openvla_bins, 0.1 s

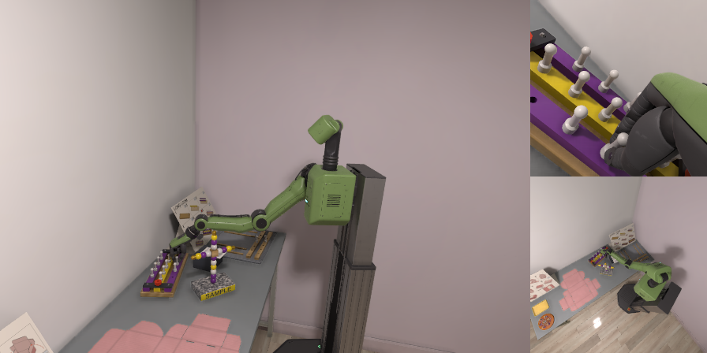R -428 406 1560, -11 96 25, -98 -7 -20, 0, tips 15 36 124, 16 55 126, 6 45 63, -10 43 56. Base. Camera 895, 6 -96 -26

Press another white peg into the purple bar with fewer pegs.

127 131 129 128 128 128 1 128 128 128 128 128 128 128 128 128 128 128 128 128 128 128
